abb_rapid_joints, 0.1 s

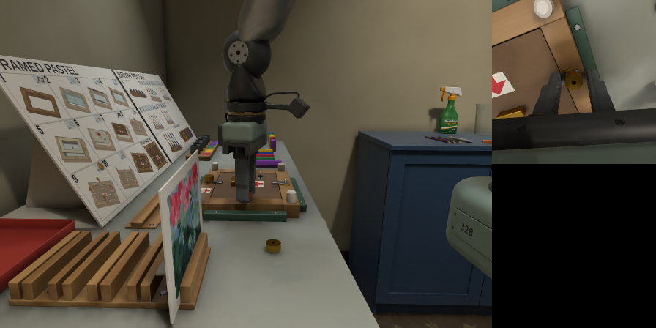R joints 37 30 9 124 -10 26 -5, 404 -199 45, 0 0 -100, 26 97 0, 30. Torso joints 513. Base. Camera 392 326 219, 2 -97 -23, -100 -2 0
MoveAbsJ [36.8,30.0,9.3,124.0,-10.1,26.5,-4.8], vmax, fine, tool0;
g_MoveTo 30.4;
Set_torso [513.2];
Set_base [0.0,0.0,0.0];

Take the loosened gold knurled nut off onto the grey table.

MoveAbsJ [29.9,29.8,1.5,123.8,-1.9,26.5,16.4], vmax, fine, tool0;
